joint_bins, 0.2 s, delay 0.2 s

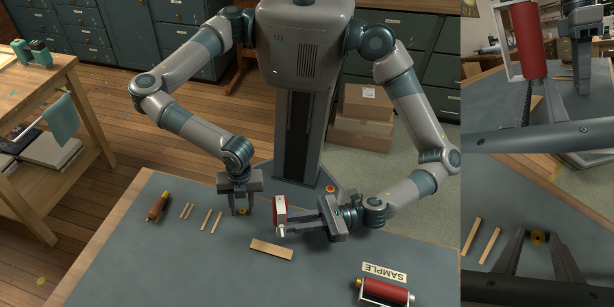R joints 87 19 -96 95 -93 83 -126, 596 -26 27, 0 0 -100, -40 92 0, 42. L joints 24 43 -36 104 -58 28 -72, 640 110 84, 47 -89 -1, -89 -47 0, 21. Torso joints 700. Camera 1150 227 915, -62 -31 -72, -37 93 -7

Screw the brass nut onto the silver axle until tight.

128 128 128 127 129 129 127 1 128 128 128 128 128 128 128 0 128
